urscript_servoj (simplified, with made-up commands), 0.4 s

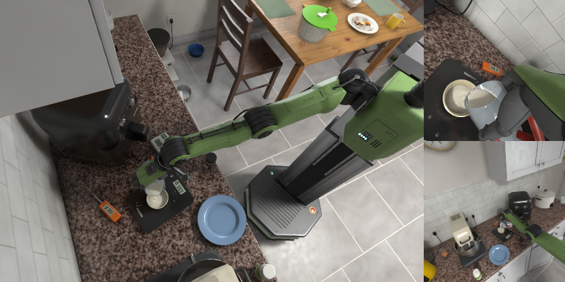R joints 73 22 20 -63 -5, 721 -438 115, -15 -11 -98, 95 -30 -11, 72, tips 15 4 125, 21 95 127, 4 87 126, -13 90 122. Torso joints 767. Camera 870 -135 1004, -42 -27 -87, -71 70 12
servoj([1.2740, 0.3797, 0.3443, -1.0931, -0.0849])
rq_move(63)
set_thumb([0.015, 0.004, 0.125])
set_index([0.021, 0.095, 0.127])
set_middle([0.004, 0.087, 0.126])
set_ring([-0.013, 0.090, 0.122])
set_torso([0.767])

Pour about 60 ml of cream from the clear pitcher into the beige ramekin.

servoj([1.2607, 0.3802, 0.3752, -1.1119, -0.0833])
rq_move(103)
set_thumb([0.018, 0.045, 0.119])
set_index([0.021, 0.082, 0.129])
set_middle([0.004, 0.073, 0.124])
